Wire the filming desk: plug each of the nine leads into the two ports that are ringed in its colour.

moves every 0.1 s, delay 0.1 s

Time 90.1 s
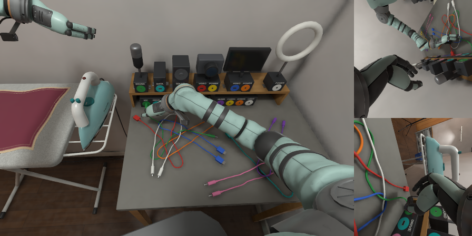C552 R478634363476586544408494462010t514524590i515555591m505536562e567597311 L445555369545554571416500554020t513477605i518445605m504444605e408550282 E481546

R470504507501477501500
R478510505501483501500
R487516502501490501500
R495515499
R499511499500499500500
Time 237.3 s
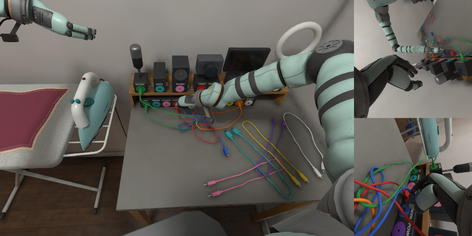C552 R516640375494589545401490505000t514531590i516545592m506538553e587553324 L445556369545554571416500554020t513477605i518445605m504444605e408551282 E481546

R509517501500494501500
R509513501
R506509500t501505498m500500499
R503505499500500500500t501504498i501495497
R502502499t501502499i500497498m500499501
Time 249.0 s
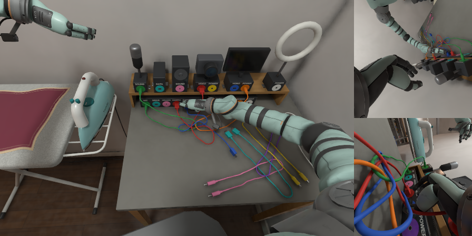C552 R518639377471579554409460510016t514520590i514559592m506537563e601583307 L445555369545554571416500554020t513477605i518445605m504444605e408551282 E481546

R493473483498525498500
R499477484497527497500
R503482484496528497500
R505487484495527497500
R507491484495527498500
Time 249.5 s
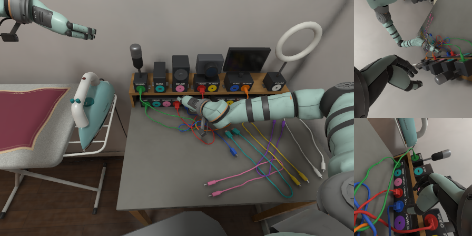C552 R519628369502583556424465555016t514520590i514559592m506537563e600564316 L445556369545553571416500554020t513477605i518445605m504444605e408551282 E481546

R508492484495527499500e490512503
R509492485495527500500e489514503
R509493485495527500500e487517502
R509493486495527499500e485520501
R509492486495527499500e483523501
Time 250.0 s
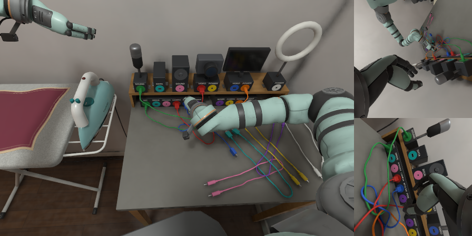C552 R525624360529588537466474590016t514520590i514559592m506537563e594572317 L445556369545553571416500554020t513477605i518445605m504444605e408551282 E481546

R510493486495528500500e482526499
R510494486495528500500e481528497
R510493487495528500500e480530494
R510494487494526500500e480528493
R508495487494525500500e482489513
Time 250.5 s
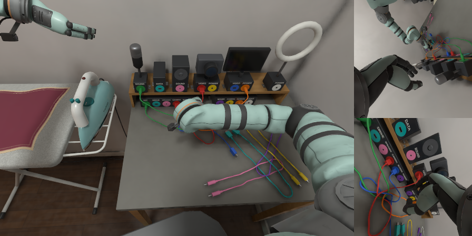C552 R531621352540591513509482598016t514520590i514559592m506537563e586585314 L445555369545554571416500554020t513477605i518445605m504444605e408550282 E481546

R507495486495524500500e479434537
R509494487495526499500e470399542
R514492487494529499500e460398528
R514490488494530500500e461416512
R512490487494529501500e468439502
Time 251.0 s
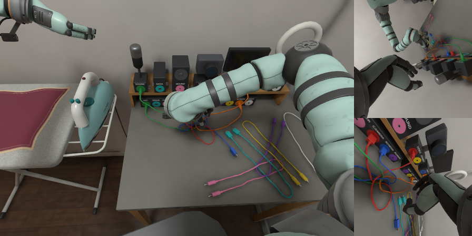C552 R537619344540590485553490584016t514520590i514559592m506537563e570541329 L445556369545553571416500554020t513477605i518445605m504444605e409551282 E481546

R512492487494528502500e477459498
R512497488495525502500e487474497
R513503488496521501500e493487498
R517511487497516501500e498499500
R520519487498511501500e503505501
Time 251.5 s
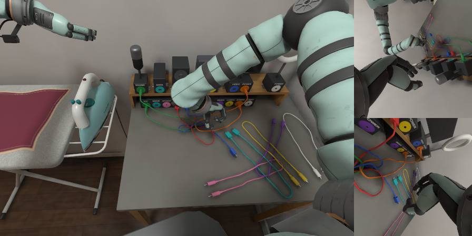C552 R545620337527589463583497555016t514520590i514559592m506537563e564528329 L445556369545553571416500554020t513477605i518445605m504444605e408551283 E481546

R522523487498508501500e505511502
R523524488499507501500e508511501
R524527487500506501500e506516502
R523525487500506501500e508513501
R523525486499505501500e509516501
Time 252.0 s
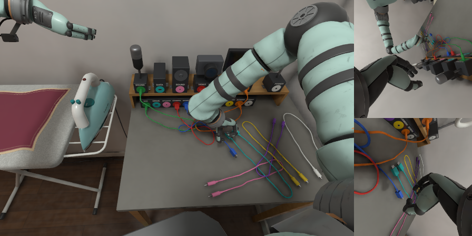C552 R558635329520589458591500542016t514520590i514559592m506537563e568534329 L445556369545553571416500554020t513477605i518445605m504444605e408551283 E481546

R520521489500505501500e506513501
R515516492500504501500
R509509495
R504502497
hold
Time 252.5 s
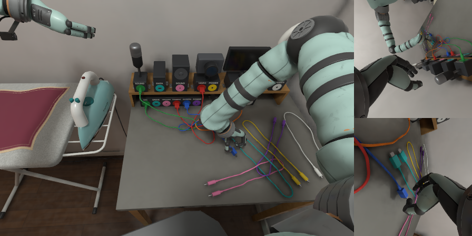C552 R564641326517589457592501538016t514520590i514559592m506537563e571538329 L445555368545554571416500554020t513477605i518445605m504444605e408550282 E481546

hold
hold
R500505499
R501510498
R500511498
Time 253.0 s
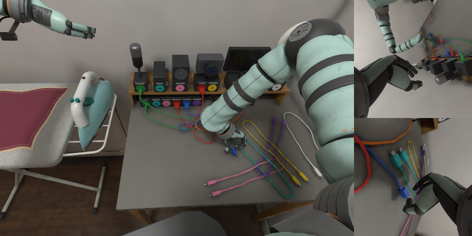C552 R564644326517588457592501538016t514520590i514559592m506537563e571540329 L445555368545553571416500554020t513477605i518445605m504444605e408550282 E481546

R497509498
R494504497e486503502
R491499496e482497502
R490496496e484496501
R492495496500501500500e486496501
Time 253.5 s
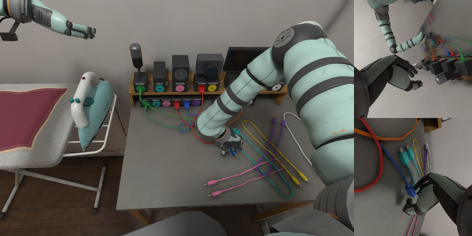C552 R561647325517589457592501538016t514520590i514559592m506537563e565541330 L445555369545553571416500554020t513477605i518445605m504444605e408551282 E481546

R495492500500501499500
R498489504501502498500
R500490510502503496500
R502494513502503495500
R501497508501502497500
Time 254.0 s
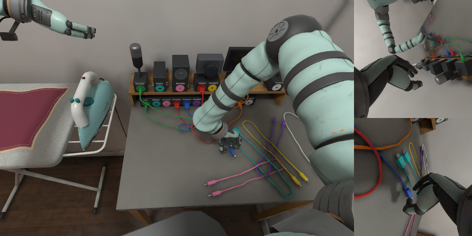C552 R560643329520588458594494534016t514520590i514559592m506537563e560538330 L445555368545553571416500554020t513477605i518445605m504444605e408550282 E481546

hold
hold
hold
hold
hold
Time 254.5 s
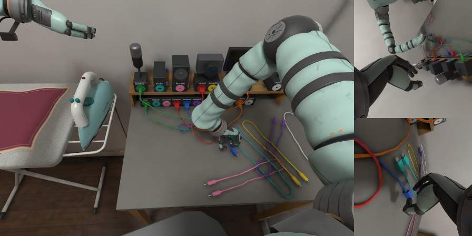C552 R560643329521588458594494534016t514520590i514559592m506537563e560538330 L445555368545553571416500554020t513477605i518445605m504444605e408550282 E481546

R501498500
hold
R501499499
hold
hold
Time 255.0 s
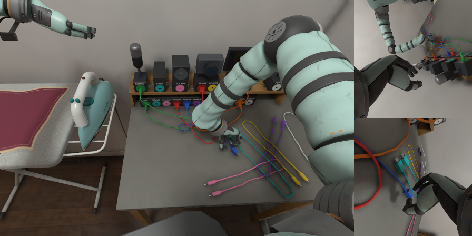C552 R560643329521588458594494534016t514520590i514559592m506537563e560538330 L445555368545553571416500554020t513477605i518445605m504444605e408550282 E481546

hold
hold
hold
hold
hold
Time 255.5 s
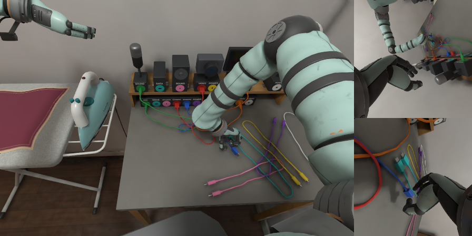C552 R560643329521588458594494534016t514520590i514559592m506537563e560538330 L445555368545553571416500554020t513477605i518445605m504444605e408550282 E481546

hold
hold
hold
hold
hold
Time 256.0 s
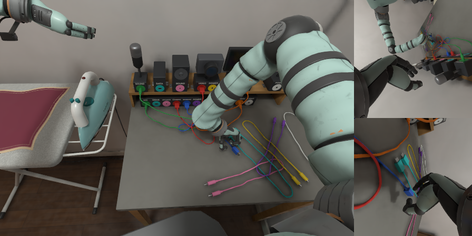C552 R560643329521588458594494534016t514520590i514559592m506537563e560538330 L445555368545553571416500554020t513477605i518445605m504444605e408550282 E481546

hold
hold
hold
hold
hold
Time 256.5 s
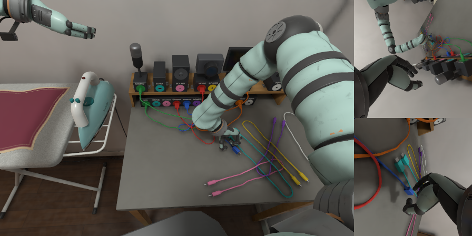C552 R560643329521588458594494534016t514520590i514559592m506537563e560538330 L445555368545553571416500554020t513477605i518445605m504444605e408550282 E481546

hold
hold
hold
hold
hold
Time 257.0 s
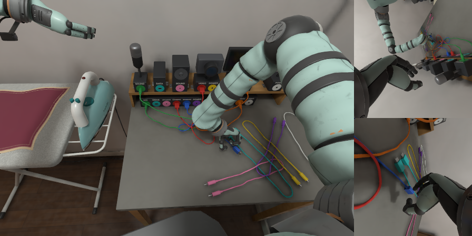C552 R560643329521588458594494534016t514520590i514559592m506537563e560538330 L445555368545553571416500554020t513477605i518445605m504444605e408550282 E481546

hold
hold
hold
hold
hold
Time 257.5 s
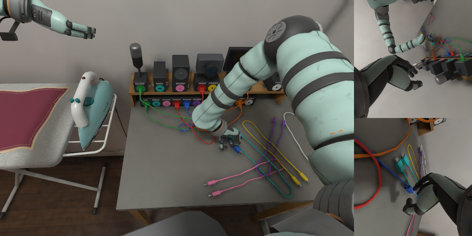C552 R560643329521588458594494534016t514520590i514559592m506537563e560538330 L445555368545553571416500554020t513477605i518445605m504444605e408550282 E481546

hold
hold
hold
hold
hold
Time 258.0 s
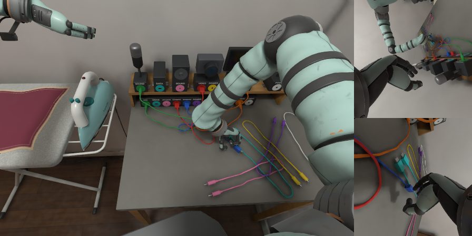C552 R560643329521588458594494534016t514520590i514559592m506537563e560538330 L445555368545553571416500554020t513477605i518445605m504444605e408550282 E481546

hold
hold
hold
hold
hold
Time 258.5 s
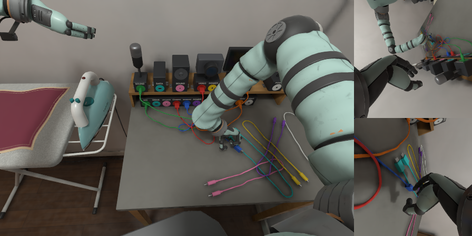C552 R560643329521588458594494534016t514520590i514559592m506537563e560538330 L445555368545553571416500554020t513477605i518445605m504444605e408550282 E481546

hold
hold
hold
hold
hold
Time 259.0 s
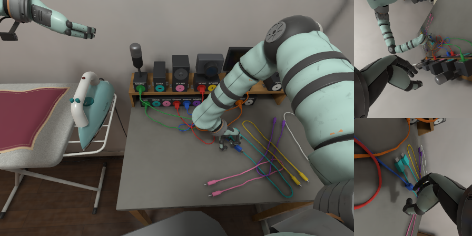C552 R560643329521588458594494534016t514520590i514559592m506537563e560538330 L445555368545553571416500554020t513477605i518445605m504444605e408550282 E481546

R502498500500498499500t500501500i500499500
R504498502500494499500
R506499504501489500500t500503500i500497499m500500499
R509499506501485500500t500502500i500498500m499500500e510503499
R511499506500484500500t500501500i500499500e518506499
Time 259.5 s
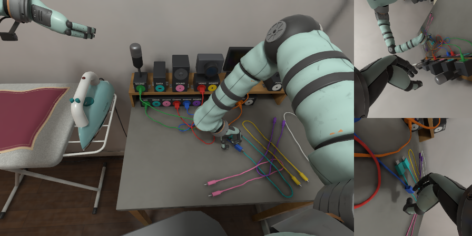C552 R563643332527588462588493547012t514522590i514556591m505537562e562539330 L445556369545553571416500554020t513477605i518445605m504444605e409551282 E481546

R511500506500484500500t500503499i500497499m500500499e520507499
R509500504500488500500t500499500i500499500m501500500e516507499
R505498503501492500500t500501499i500497499m500500499e511504499
Rt500501501i500500501m500500501
R500499499500499500500t500501500i500499500m499500500
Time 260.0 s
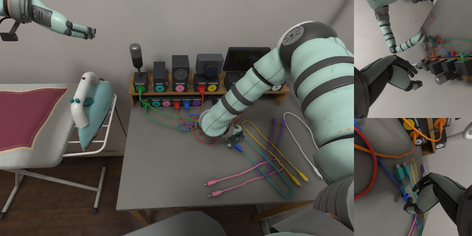C552 R567643334534588468577493563010t514523590i515554591m505537562e570541329 L445555368545554571416500554020t513477605i518445605m504444605e408550282 E481546

R500498499t500500501i500501501m500500501
hold
R500499499
R500502500498500498500
R501506500496500497500e500513500
R501509500496500497500e501518500
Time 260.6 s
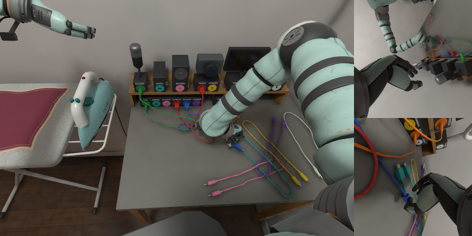C552 R567645335536586465577494564010t514523591i515555592m505537563e570543330 L445555369545553571416500554020t513477605i518445605m504444605e408551282 E481546

R502511500497500497500e499518500
R501509499498500498500e498514500
R500505499
R500502499
hold
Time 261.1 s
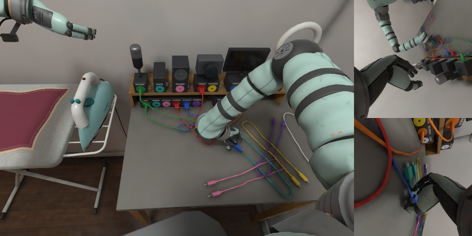C552 R568650335539584462577493564010t514523591i515555592m505537563e569549330 L445556369545553571416500554020t513477605i518445605m504444605e408551282 E481546

hold
Rt500503500i500496500
Rt501505500i501494500
hold
Ri501494500
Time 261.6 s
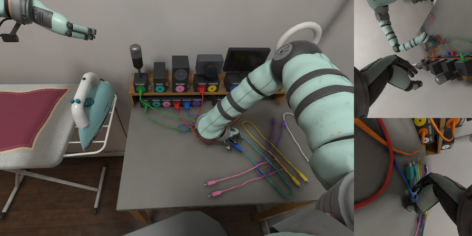C552 R568650335539584462577493564004t515527591i515551592m505537563e569549330 L445556369545553571416500554020t513477605i518445605m504444605e408551282 E481546

Ri500494500
Rt500501500i501494500
Rt500503500i501494499
Rt500504500i501496499
R500499498t500501499i500497498
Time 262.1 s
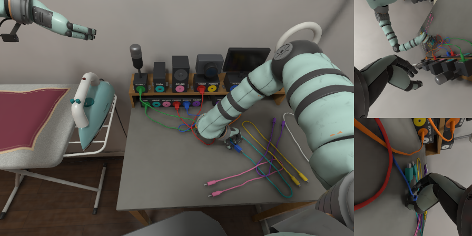C552 R568649335539584462577493564000t515530591i516546593m505537563e569549330 L445556369545553571416500554020t513477605i518445605m504444605e408551282 E481546

R500496498t500504498i501494497m500500498
R500492499t500506497i501492496m500500497
R500483499i501493496
R500476499m500500497
R500478498m500500497
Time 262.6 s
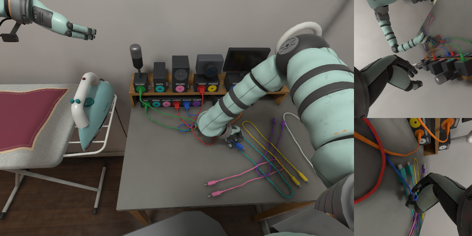C552 R568643335539584462577493564000t514530591i516544592m505537559e571544329 L445556369545553571416500554020t513477605i518445605m504444605e408551282 E481546

R500483498
R500490500m500500497
hold
hold
Rm500500498
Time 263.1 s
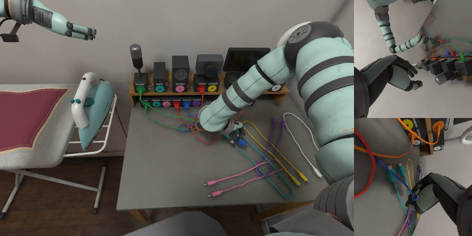C552 R568639335539584462577493564000t514530591i516544592m506537555e571540329 L445556369545554571416500554020t513477605i518445605m504444605e408551282 E481546

R500498499500499500500
R499493500499496501500
R497487502498493503500m500501498
R494478505496488507500
R492471508493483509500
R492470511491479508500
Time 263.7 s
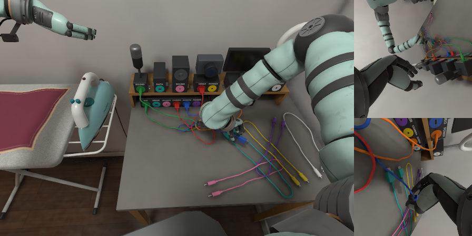C552 R566631338538585464564505577000t514530591i516544592m506538552e579532326 L445556369545553571416500554020t513477605i518445605m504444605e408551282 E481546

R493473512490478506500
R495481513488478503500
R498489514486479499500
R500494515485479496500
R501497515485479494500
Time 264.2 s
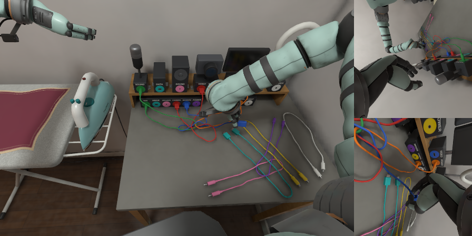C552 R564622346550577461528528592000t514530591i516544592m506538552e586529323 L445556369545553571416500554020t513477605i518445605m504444605e408551283 E481546

R501498514485479494500
R501498514485478494500
R502498514485478494500
R502498514485479494500
R501498513485479494500
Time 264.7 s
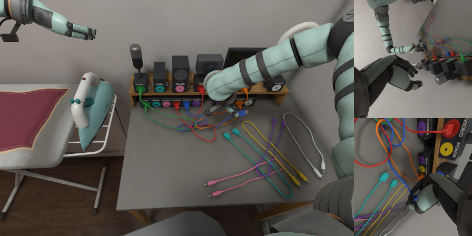C552 R565621354571561466499550586000t514530591i516544592m506538552e584532325 L445556369545553571416500554020t513477605i518445605m504444605e408551282 E481546

R501498513484478494500
R502498513485478494500
R502498513485479494500
R502497513485479494500
R502497513485478494500
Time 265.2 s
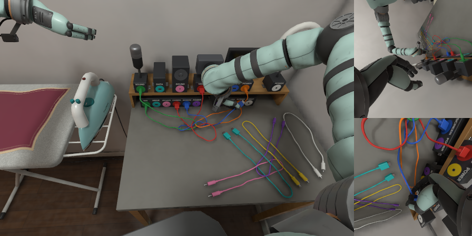C552 R567621362588544482475574562000t514530590i516544592m506538552e582536326 L445556369545554571416500554020t513477605i518445605m504444605e408551282 E481546

R502498513485478494500
R503498513485478494500
R503497512486478494500
R503498512487479493500
R505500511489479491500
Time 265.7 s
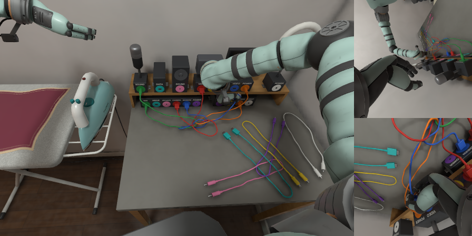C552 R569620371594531513467592523000t514530590i516544592m506538552e581539327 L445556369545554571416500554020t513477605i518445605m504444605e408551282 E481546

R507502510493478489500
R508504509497479488500
R508505507499481489500
R506504504500485491500
R504502502501491494500
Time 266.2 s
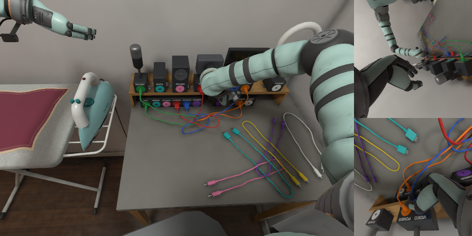C552 R572622377589514544481598506000t514530590i516544592m506538552e581543327 L445556369545554571416500554020t513477605i518445605m504444605e408551282 E481546

R502500500501496497500
hold
R500498499
hold
R500498499500499500500
R500497499499496500500
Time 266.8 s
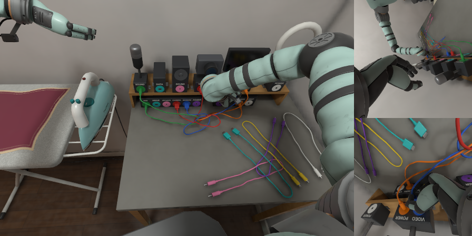C552 R573623378587511548484599506000t514530590i516544592m506538552e581544327 L445556369545553571416500554020t513477605i518445605m504444605e408551282 E481546

R500497500499492500500
R500497501498487499500
R500497501497483499500
R500497501498485499500
R500497500499489499500
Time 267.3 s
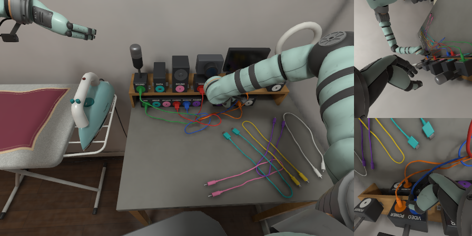C552 R572622380574513566485599498000t514530590i516544592m506538552e586542325 L445556369545553571416500554020t513477605i518445605m504444605e408551282 E481546

hold
hold
hold
hold
R501499499499500500500
R501499499499501500500
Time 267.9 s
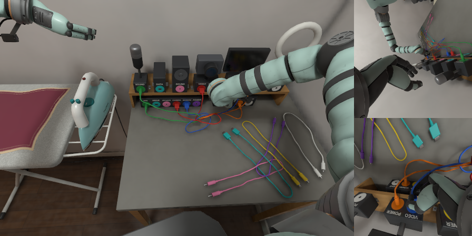C552 R572622380571513570485599497000t514530590i516544592m506538552e587542324 L445556369545553571416500554020t513477605i518445605m504444605e408551282 E481546

R501499499499502500500
R501499500499502500500
R501499500
hold
hold
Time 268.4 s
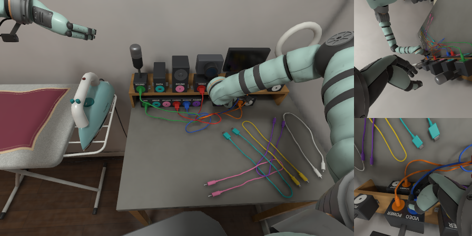C552 R573622380572514568485599496000t514530590i516544592m506538552e587542325 L445556369545554571416500554020t513477605i518445605m504444605e408551282 E481546

R500498500
R500498501
R500498503
R499497504
R499497503
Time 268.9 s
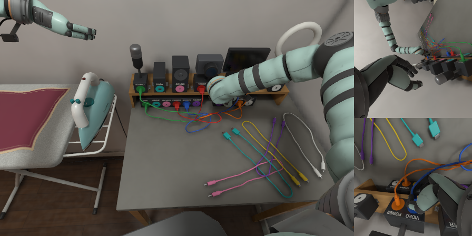C552 R573622382572514568485599495000t515530590i516544592m506538552e586542325 L445556369545553571416500554020t513477605i518445605m504444605e408551282 E481546

R499497503
R499498503500500500500
hold
hold
hold
